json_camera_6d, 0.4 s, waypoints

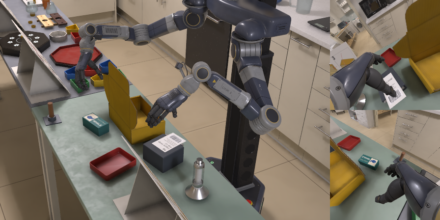R -322 -125 2061, 45 85 28, -64 53 -56, 81, tips 15 -1 125, 21 95 125, 4 95 125, -12 96 122, -28 96 106. L -11 30 1738, -20 77 61, 85 -18 49, 96, tips 15 12 123, 21 -106 124, 4 -106 125, -13 -107 122, -28 -104 102. Base. Camera 1118, 2 -85 -53
{"right": {"position": [-0.322, -0.125, 2.061], "rotation": [0.616, -0.074, -0.784, -0.644, 0.526, -0.556], "gripper": 0.081, "thumb": [0.015, -0.001, 0.125], "index": [0.021, 0.095, 0.125], "middle": [0.004, 0.095, 0.125], "ring": [-0.012, 0.096, 0.122], "little": [-0.028, 0.096, 0.106]}, "left": {"position": [-0.011, 0.030, 1.738], "rotation": [-0.485, -0.618, 0.619, 0.852, -0.175, 0.493], "gripper": 0.096, "thumb": [0.015, 0.012, 0.123], "index": [0.021, -0.106, 0.124], "middle": [0.004, -0.106, 0.125], "ring": [-0.013, -0.107, 0.122], "little": [-0.028, -0.104, 0.102]}, "base": [0.000, 0.000, 0.000]}

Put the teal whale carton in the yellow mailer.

{"right": {"position": [-0.332, -0.044, 1.982], "rotation": [0.617, -0.081, -0.783, -0.644, 0.520, -0.561], "gripper": 0.081, "thumb": [0.015, -0.002, 0.125], "index": [0.021, 0.095, 0.126], "middle": [0.004, 0.095, 0.125], "ring": [-0.012, 0.095, 0.122], "little": [-0.028, 0.096, 0.106]}, "left": {"position": [-0.011, 0.030, 1.737], "rotation": [-0.485, -0.618, 0.618, 0.852, -0.175, 0.493], "gripper": 0.096, "thumb": [0.015, 0.012, 0.123], "index": [0.021, -0.106, 0.124], "middle": [0.004, -0.106, 0.125], "ring": [-0.013, -0.107, 0.122], "little": [-0.028, -0.104, 0.102]}, "base": [0.000, 0.000, 0.000]}
